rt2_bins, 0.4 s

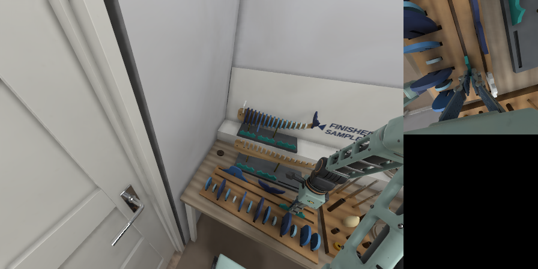R 414 -74 47, 0 0 -100, 100 -9 0, 7. Base. Camera -4 173 698, 69 34 -64, 44 -90 0

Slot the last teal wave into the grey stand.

0 128 128 133 128 128 128 255 128 128 128
